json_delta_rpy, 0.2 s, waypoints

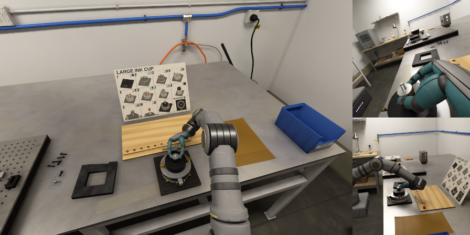R 419 28 103, -86 29 -41, 32 95 1, 13, tips 13 21 105, 14 55 105, 5 37 56. Base. Camera 22 135 660, 73 -20 -65, -27 -96 0

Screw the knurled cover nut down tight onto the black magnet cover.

{"arm": {"position": {"x": -0.2, "y": -0.9, "z": 0.6}, "rotation": {"roll": 0.0, "pitch": 0.3, "yaw": -13.5}, "grip": 0.00, "thumb": {"thumb_x": 3.8, "thumb_y": 32.4, "thumb_z": -13.9}, "index": {"index_x": 3.7, "index_y": -28.8, "index_z": -13.9}, "middle": {"middle_x": 0.0, "middle_y": 0.0, "middle_z": -1.6}}, "base": {"forward": 0.1, "left": 0.0, "turn_left": 0.0}}
